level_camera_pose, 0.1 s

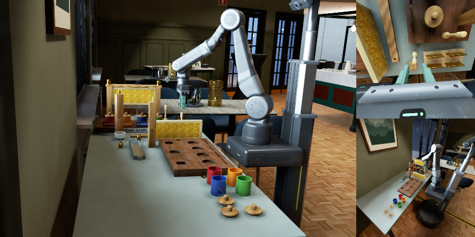R 38 353 1930, 1 100 0, -19 1 98, 35. Base. Camera 503, 1 22 98, 100 -4 0
R510588733501600500481501598035 B500500500

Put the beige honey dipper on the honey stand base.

R509590732
